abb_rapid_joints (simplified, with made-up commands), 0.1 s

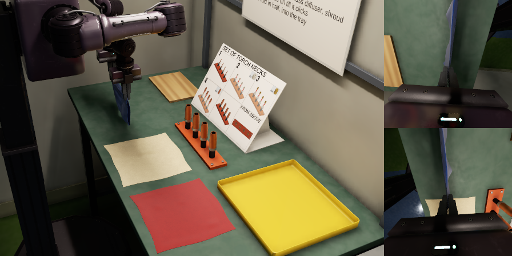R joints 92 1 -110 109 -71 -4 107, 303 49 153, 0 0 -100, 100 0 0, 2. L joints 92 69 -115 134 -72 -16 62, 305 249 151, 0 0 -100, -100 1 0, 2. Torso joints 847. Base. Camera -109 -1382 970, 37 75 -54, 91 -42 3
T_ROB_R: MoveAbsJ [92.5,1.0,-109.8,109.3,-70.5,-4.2,107.1], v10, fine, tool0;
T_ROB_R: g_MoveTo 2.3;
T_ROB_L: MoveAbsJ [91.7,69.0,-114.9,133.8,-72.0,-15.9,61.8], v10, fine, tool0;
T_ROB_L: g_MoveTo 2.3;
Set_torso [846.7];
Set_base [0.0,0.0,0.0];

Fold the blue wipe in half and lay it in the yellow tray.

T_ROB_R: MoveAbsJ [96.5,0.9,-109.0,111.1,-70.2,-0.6,109.1], v200, fine, tool0;
T_ROB_R: g_MoveTo 1.1;
T_ROB_L: MoveAbsJ [94.4,69.8,-113.0,135.8,-75.5,-12.7,63.7], v150, fine, tool0;
T_ROB_L: g_MoveTo 1.9;
Set_torso [845.3];
Set_base [0.1,-0.1,0.0];
